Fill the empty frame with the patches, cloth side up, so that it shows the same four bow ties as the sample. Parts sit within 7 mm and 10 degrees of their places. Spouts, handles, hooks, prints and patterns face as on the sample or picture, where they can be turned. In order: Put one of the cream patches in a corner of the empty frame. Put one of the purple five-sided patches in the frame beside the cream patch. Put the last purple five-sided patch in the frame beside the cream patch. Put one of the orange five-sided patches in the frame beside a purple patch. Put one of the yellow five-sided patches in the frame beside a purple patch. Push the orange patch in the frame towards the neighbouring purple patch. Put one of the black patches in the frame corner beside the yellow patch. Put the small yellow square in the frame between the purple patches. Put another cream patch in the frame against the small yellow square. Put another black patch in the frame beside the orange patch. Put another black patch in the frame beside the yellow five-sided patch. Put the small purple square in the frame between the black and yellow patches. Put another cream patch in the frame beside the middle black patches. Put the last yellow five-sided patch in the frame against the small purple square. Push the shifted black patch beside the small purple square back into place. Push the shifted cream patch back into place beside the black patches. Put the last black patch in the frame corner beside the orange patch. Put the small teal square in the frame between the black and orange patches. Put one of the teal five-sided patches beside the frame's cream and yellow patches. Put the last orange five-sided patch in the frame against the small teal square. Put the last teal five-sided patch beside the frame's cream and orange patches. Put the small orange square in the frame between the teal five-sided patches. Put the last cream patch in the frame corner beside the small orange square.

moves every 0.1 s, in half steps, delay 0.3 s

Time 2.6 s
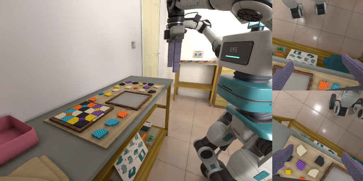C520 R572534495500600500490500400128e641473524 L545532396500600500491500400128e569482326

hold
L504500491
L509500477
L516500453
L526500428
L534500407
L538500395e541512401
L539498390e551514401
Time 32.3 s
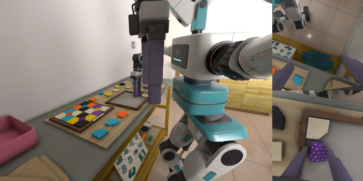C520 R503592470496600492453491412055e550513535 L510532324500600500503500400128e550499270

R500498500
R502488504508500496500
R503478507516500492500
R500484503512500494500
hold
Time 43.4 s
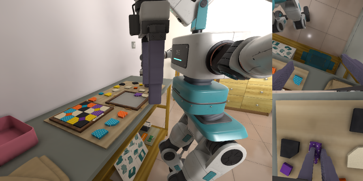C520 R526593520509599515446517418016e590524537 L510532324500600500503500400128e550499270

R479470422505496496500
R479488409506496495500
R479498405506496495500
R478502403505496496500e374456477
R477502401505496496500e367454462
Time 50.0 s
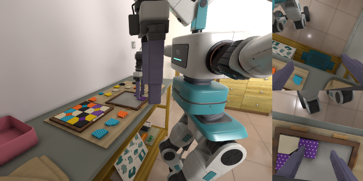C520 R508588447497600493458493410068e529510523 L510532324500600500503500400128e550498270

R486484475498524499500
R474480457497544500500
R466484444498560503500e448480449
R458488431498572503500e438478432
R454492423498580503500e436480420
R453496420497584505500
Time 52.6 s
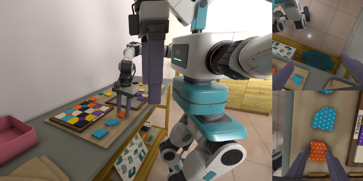C520 R481595401485599508414483549046e498511468 L510532324500600500503500400128e550498270

hold
hold
hold
hold
hold
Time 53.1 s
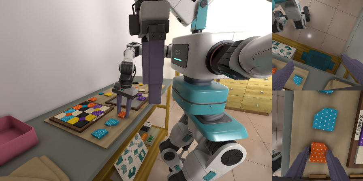C520 R480595402484598509415481549020e498511468 L510532324500600500503500400128e550498270

hold
R507512500498498496495
R507504500
R508490503
R507466515
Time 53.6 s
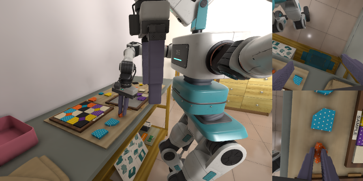C520 R480594401483598509415481548017e498510468 L510532324500600500503500400128e550498270

R503446534500500500500e509464536
R503448561502500504500e516460558
R506462585504500505500e522470577
R506480602504500505500e530480592
R506494612505498506500
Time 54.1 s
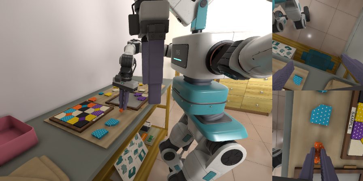C520 R481585409483598509414481548014e500504477 L510532324500600500503500400128e550498270

R507502615505498506500
R507500615505500506500
R508500616505500506500
R508502616505498506500
R507502615505500506500e584510589
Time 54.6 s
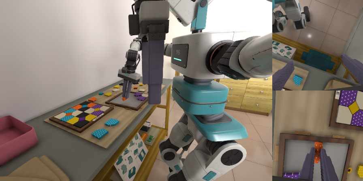C520 R483582439477597512415474546014e512502504 L510532324500600500503500400128e551498270

R505500614505500506500e591514579
R506500605505500506500e594520571
R506502595505500506500e587522554
R505506569504500505500
R503510544503500502500
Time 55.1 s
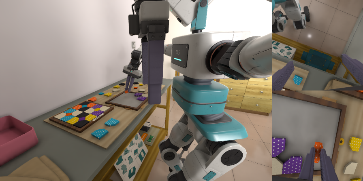C520 R486583472470594515417466544014e536506527 L510532324500600500503500400128e550498270

R502508521
R500504507
hold
hold
R505526496
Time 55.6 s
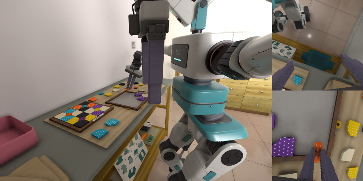C520 R486584481468593516417464543014e547510533 L510532324500600500503500400128e550498270

R509548494500500497500
R512538494493500485500
R512518494486500475500
R505508496483500468500
R499506502485500470500
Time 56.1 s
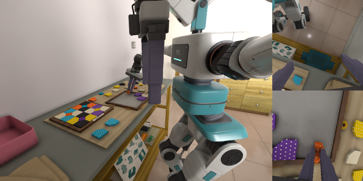C520 R488591480473595515416469544014e545512532 L510532324500600500503500400128e550498270

R496504502491500481500
R497506500496500495500
hold
R499506502500500500540
R499506502500500500540
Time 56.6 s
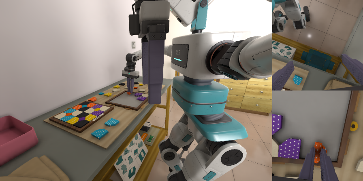C520 R488592480492600504412491546014e543511532 L510532324500600500503500400128e550498270

R499506502500500500540
R500506500500500500540
R498500499502500501526
hold
hold
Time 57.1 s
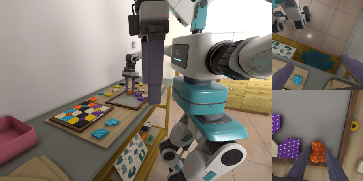C520 R488593480493600504412492546054e543511532 L510532324500600500503500400128e550499270

hold
R502498501498500499500
R504488498494500491500
R505478496492500484500
R504484498494500488500
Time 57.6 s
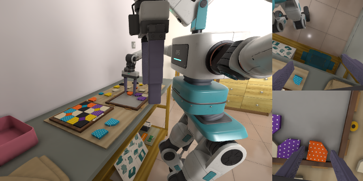C520 R488592480494600504412493546068e543511532 L510532324500600500503500400128e550498270

hold
hold
hold
R525496489495500489500
R548492478491500481500
R545502478490500483500
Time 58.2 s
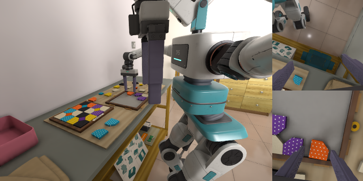C520 R489589479500600500412500547068e542510531 L510532324500600500503500400128e550498270

R532516486492500487500e500500500
R516518492
R505512496500500497500
R508508499501498498500
R513504499500496500500
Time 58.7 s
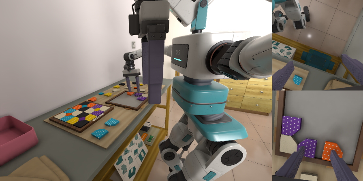C520 R498591475513599493412514546068e542510531 L510532324500600500503500400128e550498270

R520504497500494500500
R522502496500494497500
R518502498500496497500
R511502498
R507500500498498499500
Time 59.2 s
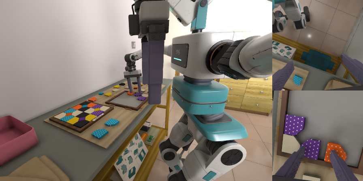C520 R501592474512599494411514543068e544511532 L510532324500600500503500400128e550498270

R504498501
R496490502502500501500
R490484503504500505500
R483484507504500508500
R477486511503500510500
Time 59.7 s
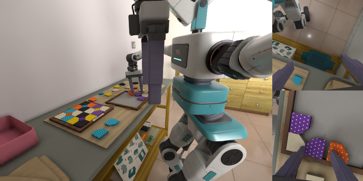C520 R503591474513599494410515541068e545511532 L510532324500600500503500400128e550498270

R483492507503500507500
hold
hold
hold
R502500497498500496500
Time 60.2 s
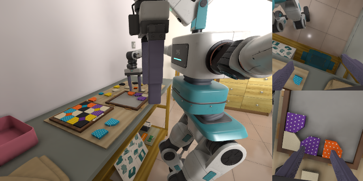C520 R499588476507600497409508542068e545510533 L510532324500600500503500400128e550498270

R505502493494500491500
R505512496495500489500
R504520498497500493500
R503520500
R500512500
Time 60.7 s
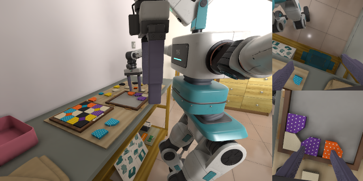C520 R500588475511599494410512541068e544511532 L510532324500600500503500400128e550498270

R495506497500500500500
R490502493
R488502489
R485504490498502499500
R485502490
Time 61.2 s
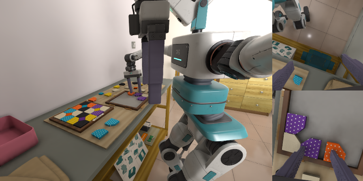C520 R499592474513599494410514541068e542511531 L510532324500600500503500400128e550498270

R490504490500502500500
R492504494
R493504495
R503502500
R513502502
